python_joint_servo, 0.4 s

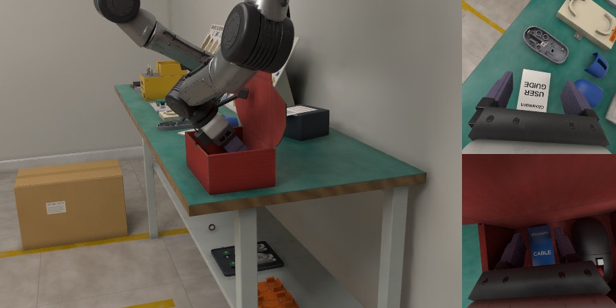R joints -19 8 -87 78 -59 -81 -68, 0 22 50, 64 -8 -77, -13 -99 0, 53. L joints -44 5 1 104 -37 -79 -57, 31 381 71, -20 65 -73, 95 30 0, 85. Torso joints 621. Base. Camera -491 -1083 395, 38 88 -28, 91 -40 -3
right.servo_j([-0.331, 0.146, -1.515, 1.360, -1.034, -1.417, -1.195])
right.gripper.move(0.053)
left.servo_j([-0.775, 0.080, 0.022, 1.811, -0.644, -1.371, -0.991])
left.gripper.move(0.085)
torso.move(0.621)
base.move(0.000, 0.000, 0.000)

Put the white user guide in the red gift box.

right.servo_j([-0.364, 0.318, -1.576, 1.715, -1.077, -1.494, -1.396])
left.servo_j([-0.728, 0.104, 0.033, 1.667, -0.586, -1.261, -0.960])
